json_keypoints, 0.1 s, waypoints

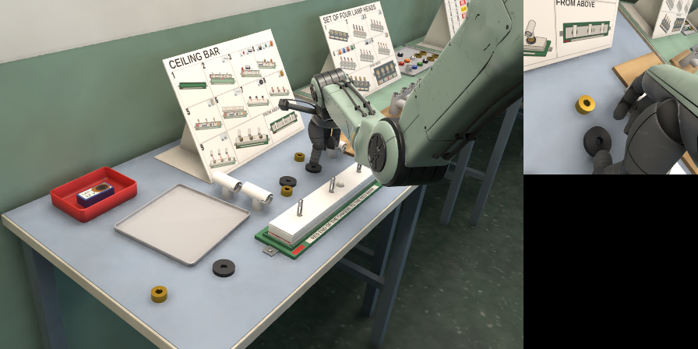R 547 -484 33, 0 1 -100, 36 -93 -1, 29, tips 22 23 134, 22 89 131, 8 53 90, -13 49 79. Base. Camera 57 527 624, 47 -73 -50, -82 -57 7
{"arm": {"points": [547.3, -485.2, 152.8, 537.9, -460.8, 33.1, 555.7, -506.5, 32.4], "thumb": [21.8, 22.7, 134.2], "index": [22.0, 88.9, 130.7], "middle": [7.8, 52.7, 89.6], "ring": [-13.4, 48.5, 79.3]}, "base": [0.0, 0.0, 0.000]}

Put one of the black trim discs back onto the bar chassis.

{"arm": {"points": [548.2, -485.0, 142.9, 540.5, -460.8, 23.0, 555.6, -508.6, 22.8], "thumb": [21.6, 22.4, 129.2], "index": [21.6, 90.2, 131.2], "middle": [7.7, 51.9, 89.6], "ring": [-13.3, 48.3, 78.5]}}
